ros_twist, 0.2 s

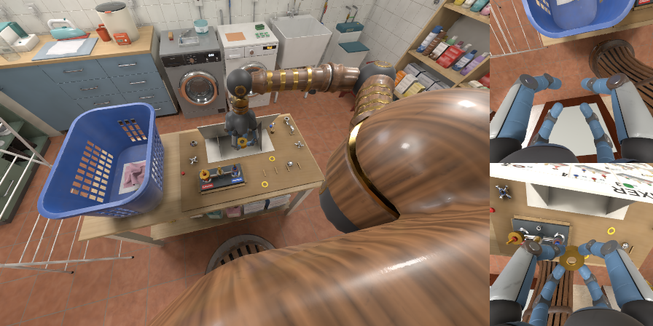R 529 -246 1062, -1 -1 -100, -79 -62 1, 44, tips 0 -30 179, 31 0 178, 0 34 179, -32 1 178. L 386 479 1307, 0 0 -100, 34 -94 0, 60, tips 0 40 178, 40 0 178, 0 -40 179, -40 0 178. Base. Head -28 58. Camera 95 -31 1651, 46 -25 -85, -47 -88 0

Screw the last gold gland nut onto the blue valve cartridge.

right_twist: {linear: {x: -0.075, y: 0.151, z: -0.152}, angular: {x: 0.01, y: -0.03, z: 0.62}}
right_gripper: {position: 0.029}
right_thumb: {thumb_x: 0.000, thumb_y: 0.000, thumb_z: 0.000}
right_index: {index_x: 0.000, index_y: 0.000, index_z: 0.000}
right_middle: {middle_x: 0.000, middle_y: 0.000, middle_z: 0.000}
right_ring: {ring_x: 0.000, ring_y: 0.000, ring_z: 0.000}
left_twist: {linear: {x: 0.000, y: 0.000, z: 0.000}, angular: {x: 0.00, y: 0.00, z: 0.00}}
left_gripper: {position: 0.060}
left_thumb: {thumb_x: 0.000, thumb_y: 0.000, thumb_z: 0.000}
left_index: {index_x: 0.000, index_y: 0.000, index_z: 0.000}
left_middle: {middle_x: 0.000, middle_y: 0.000, middle_z: 0.000}
left_ring: {ring_x: 0.000, ring_y: 0.000, ring_z: 0.000}
cmd_vel: {linear: {x: 0.000, y: 0.000}, angular: {z: 0.00}}
head: {pan: 0.00, tilt: 0.00}
